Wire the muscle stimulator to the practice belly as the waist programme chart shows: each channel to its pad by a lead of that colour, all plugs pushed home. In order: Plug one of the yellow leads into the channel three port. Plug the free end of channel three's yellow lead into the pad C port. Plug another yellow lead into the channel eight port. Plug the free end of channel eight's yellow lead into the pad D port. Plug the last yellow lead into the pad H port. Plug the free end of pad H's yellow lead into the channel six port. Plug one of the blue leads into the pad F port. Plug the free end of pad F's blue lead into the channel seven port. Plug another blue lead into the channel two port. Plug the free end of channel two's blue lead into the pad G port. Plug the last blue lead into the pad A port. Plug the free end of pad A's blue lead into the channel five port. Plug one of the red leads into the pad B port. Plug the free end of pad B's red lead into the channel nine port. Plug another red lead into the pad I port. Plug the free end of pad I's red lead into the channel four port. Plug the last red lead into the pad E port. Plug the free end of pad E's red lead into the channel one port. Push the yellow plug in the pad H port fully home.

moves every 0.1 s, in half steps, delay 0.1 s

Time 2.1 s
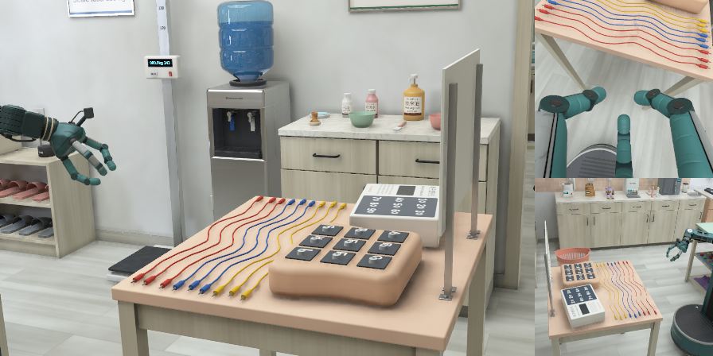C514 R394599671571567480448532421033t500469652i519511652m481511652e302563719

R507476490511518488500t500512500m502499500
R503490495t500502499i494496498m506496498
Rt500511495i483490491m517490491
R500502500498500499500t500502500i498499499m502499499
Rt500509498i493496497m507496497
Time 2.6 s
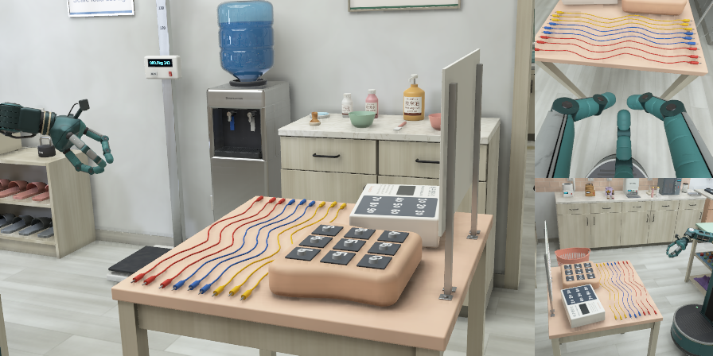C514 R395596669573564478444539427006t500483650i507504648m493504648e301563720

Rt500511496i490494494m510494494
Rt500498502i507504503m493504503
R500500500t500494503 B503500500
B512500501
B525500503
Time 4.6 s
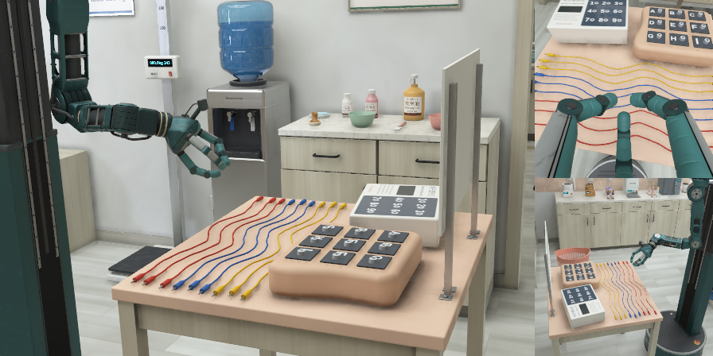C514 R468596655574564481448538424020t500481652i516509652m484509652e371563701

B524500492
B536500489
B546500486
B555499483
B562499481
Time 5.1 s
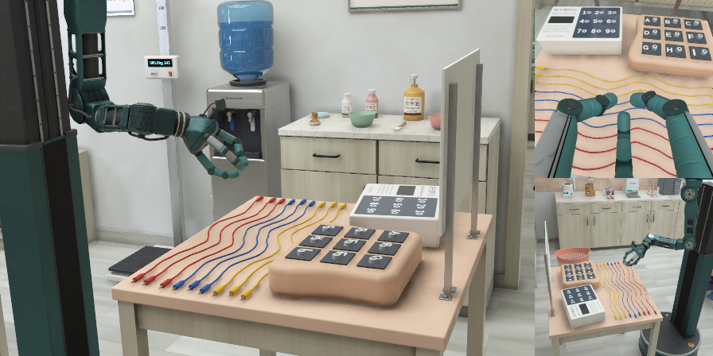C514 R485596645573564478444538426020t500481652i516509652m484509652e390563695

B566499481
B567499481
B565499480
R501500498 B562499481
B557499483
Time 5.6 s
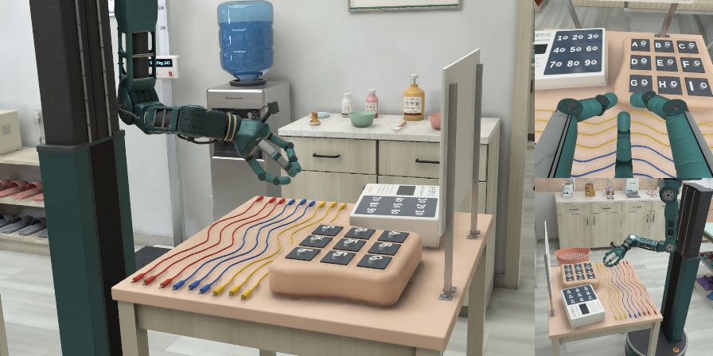C514 R515596627572564473439538430020t500481652i516509652m484509652e423563683

B550499485
B539499489
B528500492
B516500497
hold
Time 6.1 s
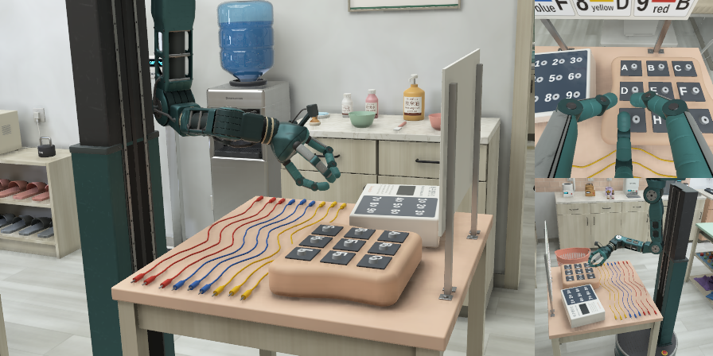C514 R530596615570565470437538433020t500481652i516509652m484509652e441563676

hold
hold
hold
hold
hold
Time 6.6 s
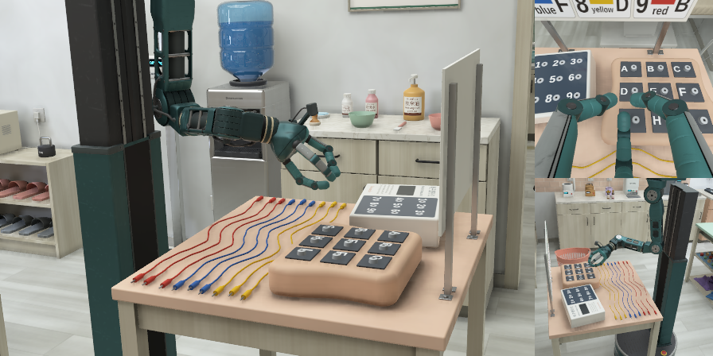C514 R529596616571564470437538433020t500481652i516509652m484509652e441563676

R485508483507510505500
R466514464515520510500
R449522443523532516500
R436530427530542521500
R424536416536550522500
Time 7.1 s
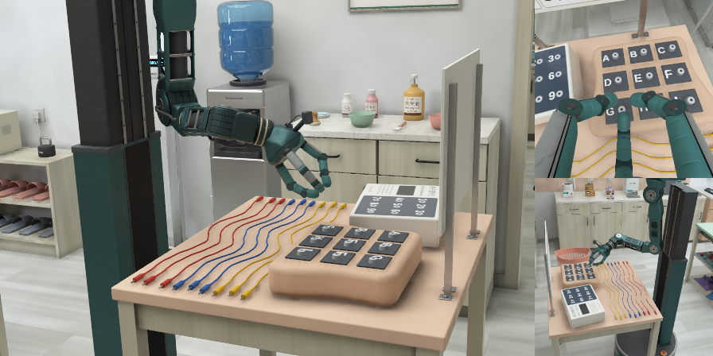C514 R519601605557576468420540454021t500481652i516509652m484509652e444563674

R417538409537554523500
R411536407539556525500
R407534406538558526500
R405534409538560526500
R407534413536560525500
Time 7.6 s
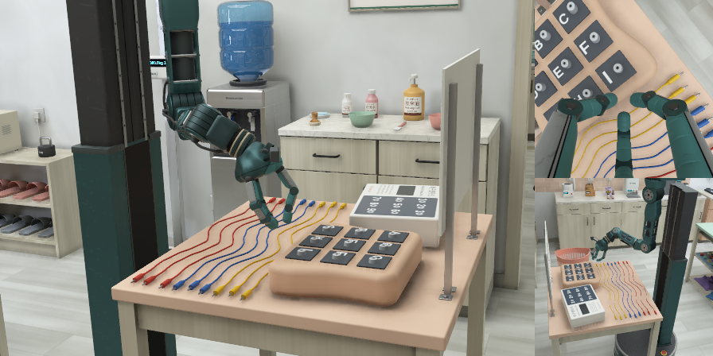C514 R495611581524595478404527513021t500481652i516509652m484509652e450564660

R416534425534556521500
R432534440531550519500
R457538460525538520500
R480540479519526518500
R495526494510512510500
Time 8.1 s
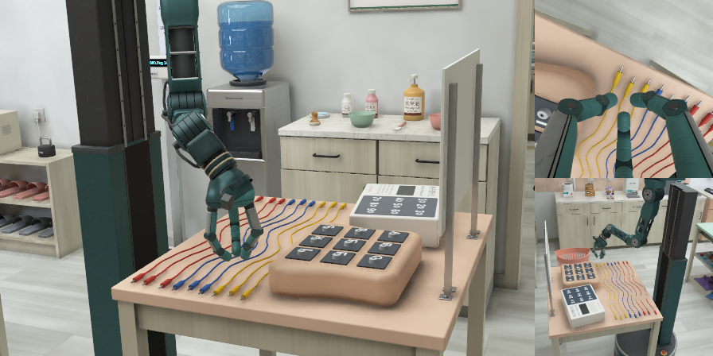C514 R479621568502600499415502553021t500481652i516509652m484509652e453561643

R500508500502504504500
hold
hold
R500482500t500499500i502501500m499501500
R498462499
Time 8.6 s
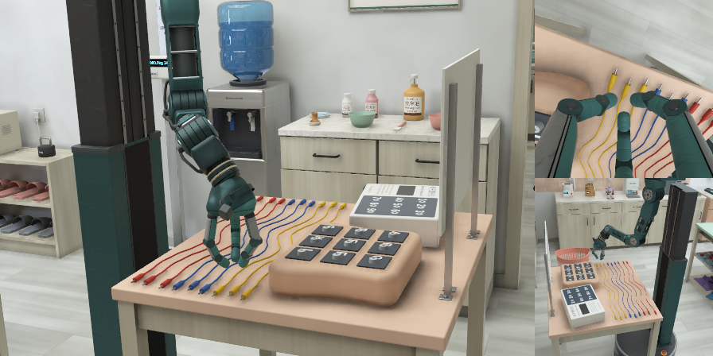C514 R479621568500600500416500555021t500481652i516509652m484509652e453561642

R498442499501500498500
R500430500t500499500
R500422500
R500426500
R500438500502500501500
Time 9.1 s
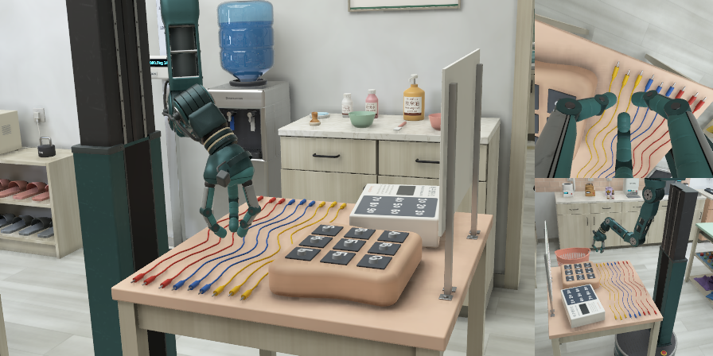C514 R479603568501600500416501555024t500480652i518510652m483510652e453561641

R502452501
R502474501
R500492500
hold
R500500500
Rm499500500
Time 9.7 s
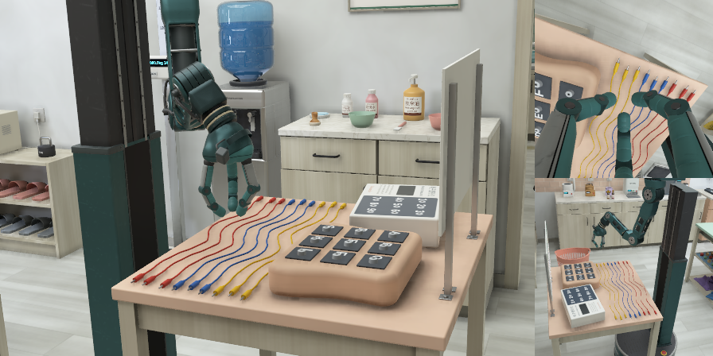C514 R479596568500600501416500555024t500480652i518510652m483510652e454560639

Rt500491503i508504503m492505503
Rt500470506i526515506m474515506
Rt500452504i544525503m456525503
Rt500447497i547527497m453527497
Rt500465495i534519494m466520494
Rt500480495
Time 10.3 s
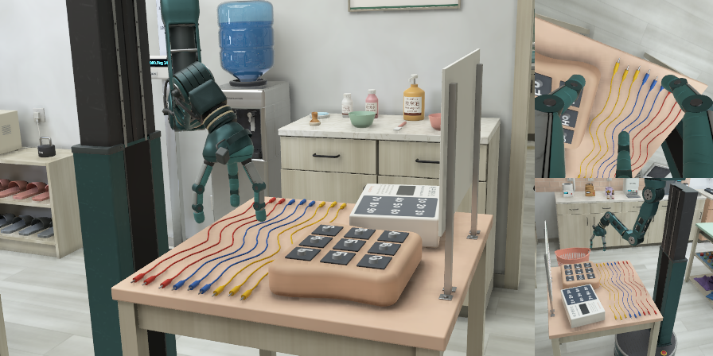C514 R479596568500600501416500555137t500422655i566538655m434538655e454560639

Rt500492498
hold
hold
Rt500513500i496498500m505497500
Rt500514500i491495500m510494500
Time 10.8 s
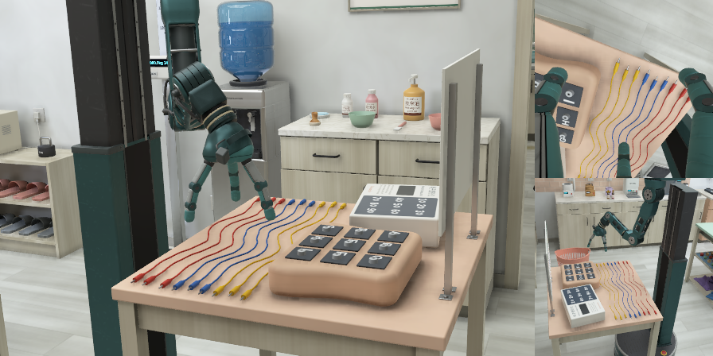C514 R479596568500600501416500555148t500417653i572542653m428541652e454560639

Ri490494500m511494500
Rt500507499i490494500m510494500
Rt500505500i490494500m510494500
Rt500505500i490494500m510494500
Rt500505500i490494500m510494500
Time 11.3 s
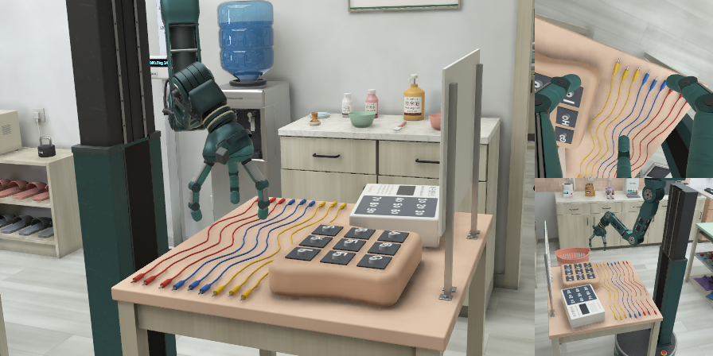C514 R479596568500600501416500555114t500432653i556532653m445532653e454560639

Rt500506500i490494500m510494500
Rt500507500i490494500m510494500
Rt500508500i490494500m510494500
Rt500509500i490494498m510494497
Rt500509500i490494493m510494492
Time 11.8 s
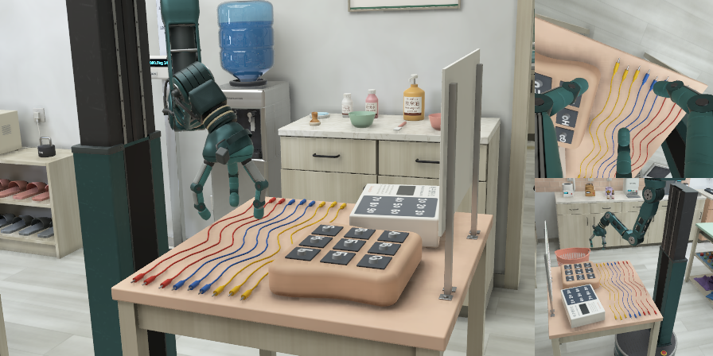C514 R479596568500600501416500555084t500443653i541524652m460523652e454560639

Rt500509500i490494489m510494488
Rt500509500i489494486m511494487
Rt500512494i490494490m510494491
Rt500512489i491495494m509495495
Rt500512486i491495498m508495498
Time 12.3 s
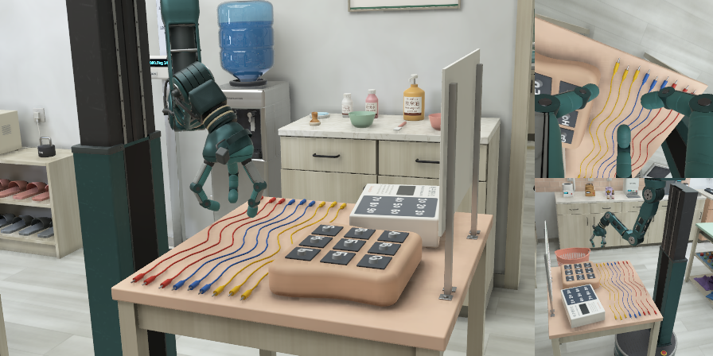C514 R479596568500600501416500555048t500460648i525515637m476514637e454560639

Rt500511489i495497499m505497499
Rt500510494i495497500m504497500
Rt500508497
Rt500506499
Rt500505500
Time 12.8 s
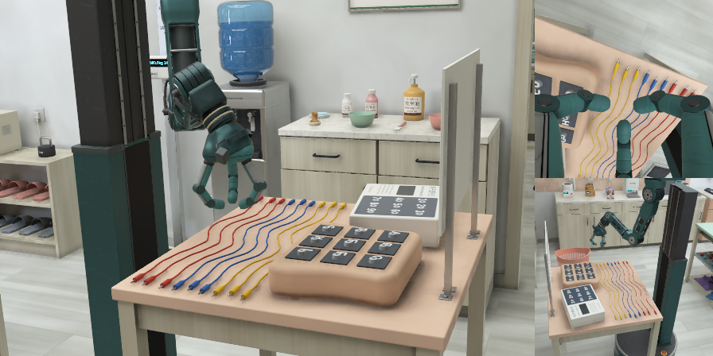C514 R479596568500600501416500555028t500475636i518511637m482511637e454560639

Rt500502500
Rt500503499i497498498m503498498
Rt500501500i499500500m501500500
Rt500502500i498499499m502499499
Rt500504498i495497497m505497497
Rt500501500i501501500m499501500
Ri502501501m498501501
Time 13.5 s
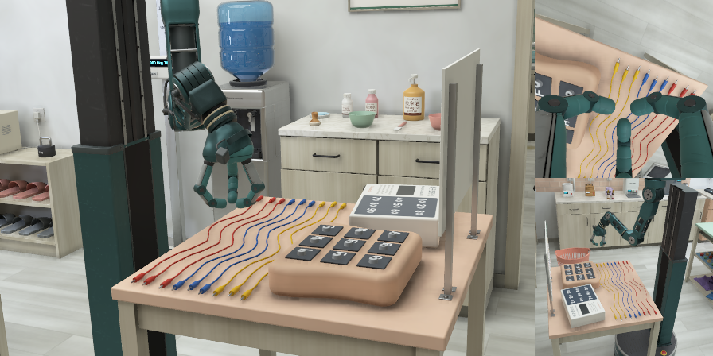C514 R479596568500600501416500555018t500481635i514508634m486508634e454560639

hold
Rt500500501
hold
hold
R505530496499498502500
R509560494
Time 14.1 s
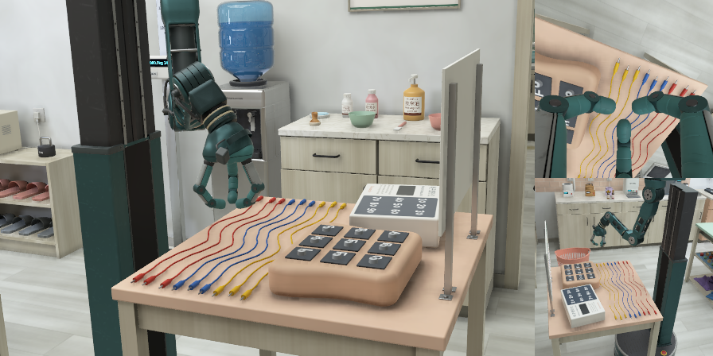C514 R480599567500600500416500554023t500480637i517510636m483510636e454560639

R510574492500498500500
R510574492498496499500
R509574494
R508574496
R506572495498498499500
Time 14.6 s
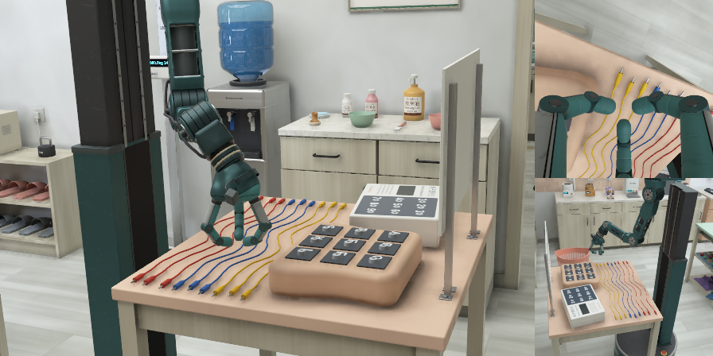C514 R482618566500600500415500552023t500480637i517510636m483510636e454560639

R505572496
R503572495
R502568497
R501554498
R500538500
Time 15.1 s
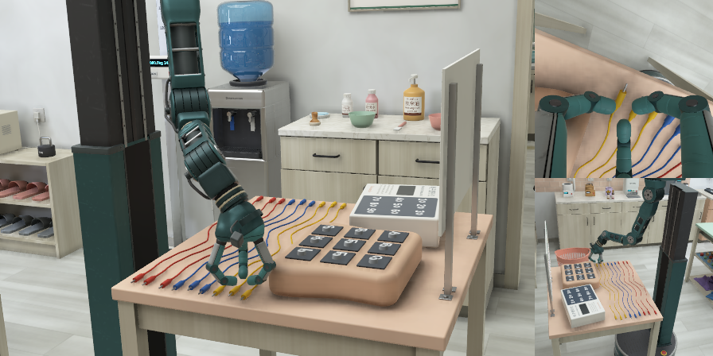C514 R483636565500600500414500552023t500480637i517510636m483510636e455559636

R500526500
R499520502
R499516502
R500512500t500503500i498499500m502499500
R501508498t500505500i496498500m504498500
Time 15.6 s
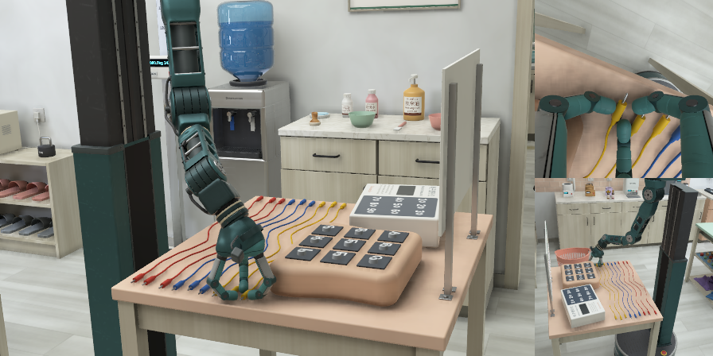C514 R483642565500600500414500552023t500481636i517510636m483510636e455558634

Rt500505500
R501504503t500504500i496498500m504498500
Rt500498500i499499500m499500500
Rt500500499i498499499m502499499
Rt500502498i496498497m504498497
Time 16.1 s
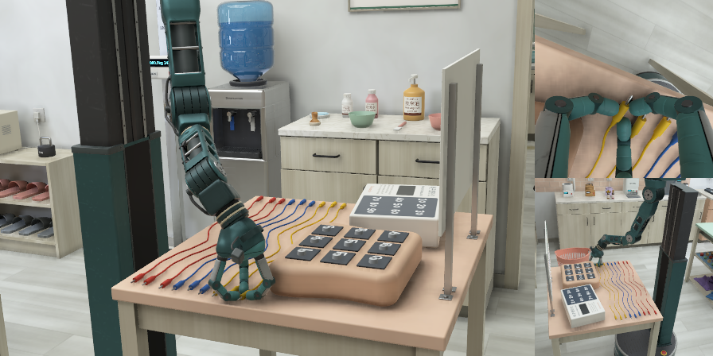C514 R483642565500600499414501552016t500483636i514508636m485508636e456558633

Ri497498498m504498498
hold
hold
Rm501499500
R499498502
R499494502
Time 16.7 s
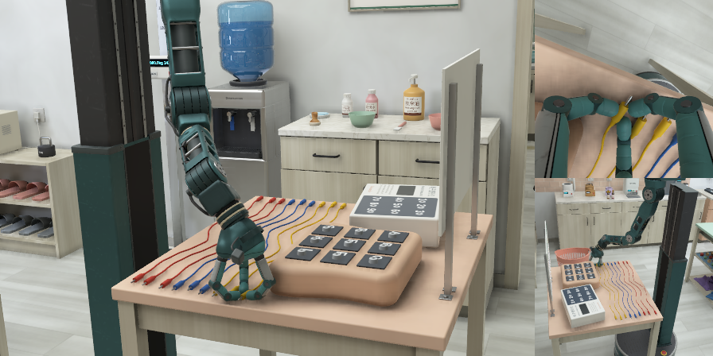C514 R483642565500600499414501552014t500484635i513507635m487507635e455558634

R500484500
R502476501
R502468501
R499468502
R500478500
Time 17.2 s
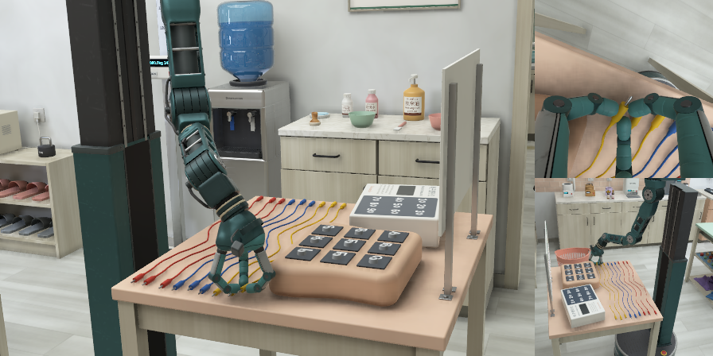C514 R483636565500600500414501552014t500484636i513507635m487507635e455559636

R500492500
Rt500504499i498498500m502498499
Ri498498500m502498499
R498498499i498497499m501498499
R490490498501508498500i498497498m501498499
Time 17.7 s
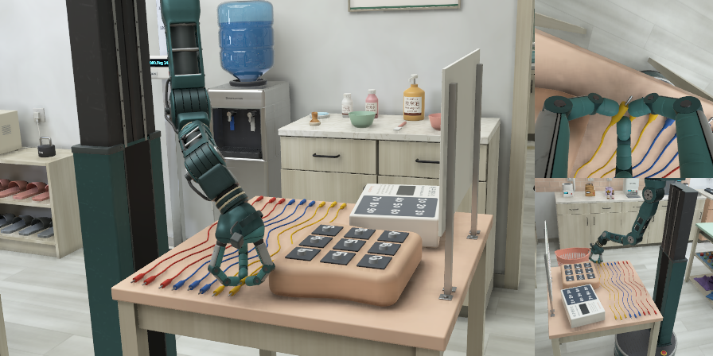C514 R483634565500600500414500552013t500484636i513507636m487507635e455559637

R480482501503516495500i498497498m501498499
R468484524502514497500i498497498m501498499
R462490551500504500500t500503497i499497498m501498499
R475498571499498502500i499497498m501498499
R497504578501494503500i499497498m501498499
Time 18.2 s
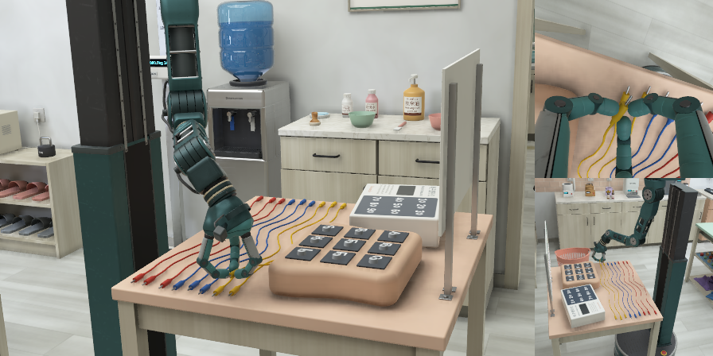C514 R476631571502600501419501558013t500484636i512507635m487507635e451563648

R516506582502490504500t500504498i499497499m501498499
R523506579502490504500i499497499m501498499
R523506579502490501500i499497499m501498499
R520504580500488500500i499497499m501498499
R515500584498488499500i499497499m501498499
